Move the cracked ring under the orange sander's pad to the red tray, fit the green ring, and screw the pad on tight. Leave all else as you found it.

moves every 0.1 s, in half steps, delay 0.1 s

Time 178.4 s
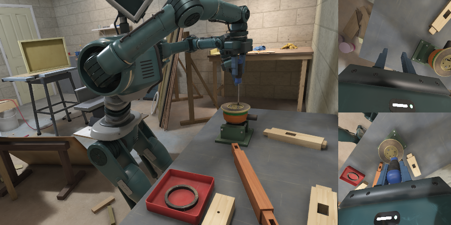C520 R570547475500600500590500544028e516486424 L582571524529595491469500405038e533522597

R501504501500570500500
R500504500500528500500
hold
hold
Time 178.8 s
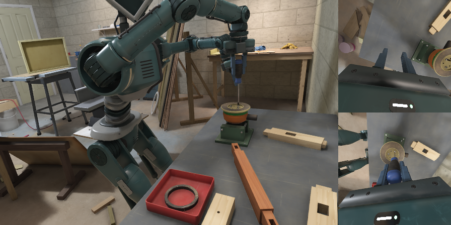C520 R570547476500600500600500492028e514482426 L582571524529595491469500405038e533522597

R500496500
R500490500500490500500
R500488500500452500500
R500492500500410500500
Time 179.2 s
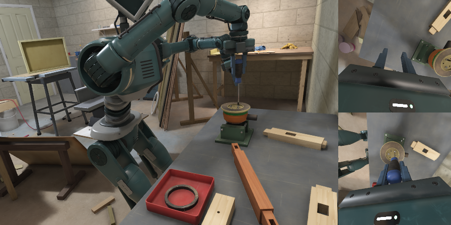C520 R570547476500600500600500495028e514482426 L582571524529595491469500405038e533522597

R501498499500388500500
R501500499500384500500
R499500499500384500500
R499500499500384500500
